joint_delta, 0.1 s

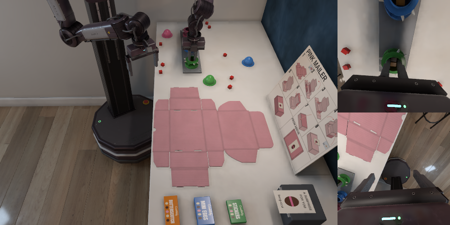R joints 3 -2 -36 110 -1 -113 37, 376 2 985, 0 0 -100, 0 -100 0, 110. L joints 46 75 -93 113 -49 -26 89, 286 323 849, 0 -1 -100, 49 87 -1, 18. Torso joints 868. Base. Camera 1190 -345 1698, -57 33 -75, 51 86 -1

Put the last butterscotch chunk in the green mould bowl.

R500500500500500500500500 L500501500500500501496502 B500500500
